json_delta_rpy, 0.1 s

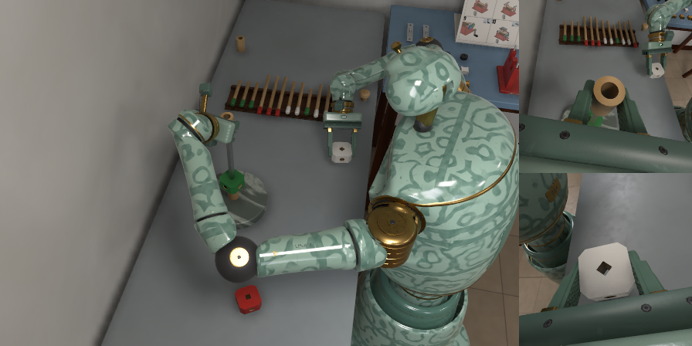R 343 -165 68, -33 72 -62, 91 42 0, 58. L 573 98 329, 2 -79 -61, -100 -2 0, 30. Base. Camera 88 863 1232, 29 -56 -77, -89 -45 -1

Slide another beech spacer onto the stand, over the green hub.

{"right": {"grip": 0.43}, "left": {"position": {"x": -0.1, "y": -0.3, "z": -4.9}, "grip": 0.00}}
